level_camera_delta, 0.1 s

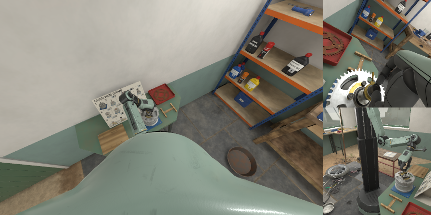R -106 791 472, 0 100 0, 96 0 28, 7, tips 22 37 128, 24 73 131, 8 54 76, -14 52 67. Base. Head -3 58. Camera 992, 0 85 53, 100 0 0

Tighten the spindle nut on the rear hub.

R500501501499499500493t500504498i500497498m500500500r500500500
